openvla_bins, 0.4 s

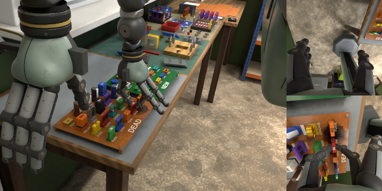R -29 24 823, 0 88 48, 92 18 -34, 1, tips 0 -11 145, 23 98 134, 0 7 146, -23 98 134. L -131 46 406, -8 86 51, 36 -45 82, 126, tips 0 76 145, 23 -74 147, 0 -74 147, -23 -74 147. Base. Camera 471, 8 -86 -51

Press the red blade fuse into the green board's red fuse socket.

128 125 127 128 128 128 0 128 135 122 128 122 133 128 119 118 128 122 133 128 128 128 128 128 128 255 128 128 128 128 128 128 128 128 128 128 128 128 128 128 128
